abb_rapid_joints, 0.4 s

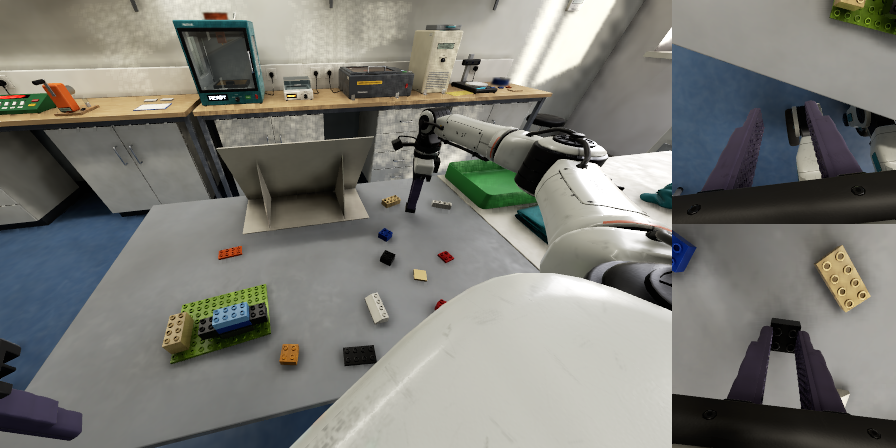R joints 82 71 -84 54 -92 87 -53, 451 -634 57, 0 0 -100, 59 -81 0, 25. L joints 120 49 -111 124 -72 82 -110, 361 189 152, 0 0 -100, 0 -100 0, 45. Torso joints 299. Base. Head -39 41. Camera 136 -53 496, 59 -47 -66, -63 -78 0
T_ROB_R: MoveAbsJ [82.2,70.9,-83.8,54.3,-91.6,87.4,-52.9], vmax, fine, tool0;
T_ROB_R: g_MoveTo 24.7;
T_ROB_L: MoveAbsJ [120.4,49.1,-110.8,123.9,-72.0,81.6,-110.1], vmax, fine, tool0;
T_ROB_L: g_MoveTo 44.9;
Set_torso [298.9];
Set_base [0.0,0.0,0.0];
Set_head [-38.9,41.2];

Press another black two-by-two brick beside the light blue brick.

T_ROB_R: MoveAbsJ [86.9,75.2,-80.7,76.0,-92.3,95.9,-40.2], vmax, fine, tool0;
T_ROB_R: g_MoveTo 0.2;
Set_base [0.1,0.1,0.0];
